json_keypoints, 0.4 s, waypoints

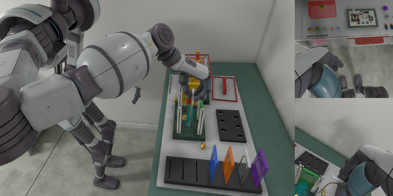R 639 -250 1153, 4 0 -100, 100 -3 3, 3, tips 22 46 153, 34 69 154, 10 69 155. L 233 135 786, -56 -50 -66, -69 -15 71, 119, tips 21 14 152, 30 -130 154, 6 -130 154. Base. Camera 600 -828 1635, -17 74 -65, 98 16 -7
{"right": {"points": [634.5, -250.6, 1272.4, 627.3, -249.8, 1152.1, 650.1, -250.5, 1152.9], "thumb": [21.6, 45.7, 153.1], "index": [33.8, 68.9, 154.4], "middle": [9.5, 69.0, 154.6]}, "left": {"points": [300.1, 195.9, 865.2, 185.0, 124.7, 835.3, 281.0, 146.3, 737.1], "thumb": [21.4, 13.5, 151.9], "index": [29.9, -129.6, 153.6], "middle": [5.8, -130.1, 154.5]}, "base": [0.0, 0.0, 0.000]}

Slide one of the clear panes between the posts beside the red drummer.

{"right": {"points": [599.0, -112.4, 1330.0, 594.6, -111.8, 1209.7, 614.5, -112.4, 1210.6], "thumb": [23.4, 61.5, 147.8], "index": [31.8, 61.7, 151.9], "middle": [8.6, 60.9, 151.1]}, "left": {"points": [299.9, 196.1, 865.1, 184.7, 124.8, 835.2, 280.8, 146.3, 737.1]}, "base": [0.0, -0.1, 0.000]}
